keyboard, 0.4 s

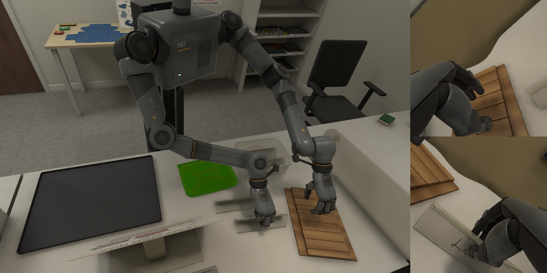R 271 772 401, 3 100 -8, 23 -9 -97, 15, tips 17 32 124, 25 64 125, 6 63 125, -13 41 61. L 444 707 431, 0 100 2, -21 -2 98, 39, tips 17 -19 123, 26 -75 125, 6 -75 124, -15 -75 121. Base. Camera 814, 5 68 73, 100 -7 0

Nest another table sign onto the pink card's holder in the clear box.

R> d2 w3 x15 thumb 0 -2 1 L> x1
